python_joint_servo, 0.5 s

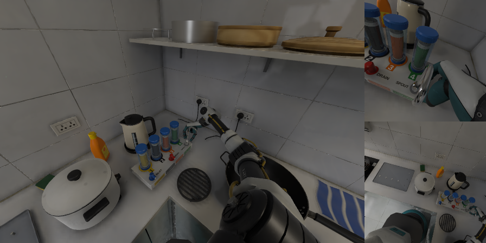R joints 24 57 65 86 -73 -25, 471 -547 893, -3 35 -94, 99 14 2, 28, tips 15 25 124, 24 68 126, 6 68 126, -10 40 65, -22 39 58. Torso joints 348. Base. Head -45 34. Camera 71 -69 1466, 57 -59 -58, -71 -71 2
arm.servo_j([0.425, 0.999, 1.137, 1.504, -1.266, -0.439])
arm.gripper.move(0.028)
arm.move_thumb(0.015, 0.025, 0.124)
arm.move_index(0.024, 0.068, 0.126)
arm.move_middle(0.006, 0.068, 0.126)
arm.move_ring(-0.010, 0.040, 0.065)
arm.move_little(-0.022, 0.039, 0.058)
torso.move(0.348)
base.move(0.000, 0.000, 0.000)
head.move(-0.787, 0.591)

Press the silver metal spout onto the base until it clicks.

arm.servo_j([0.483, 1.017, 1.108, 1.498, -1.319, -0.441])
arm.gripper.move(0.026)
arm.move_thumb(0.015, 0.028, 0.124)
arm.move_index(0.024, 0.065, 0.126)
arm.move_middle(0.006, 0.066, 0.125)
arm.move_ring(-0.010, 0.041, 0.066)
arm.move_little(-0.021, 0.039, 0.059)
head.move(-0.786, 0.592)
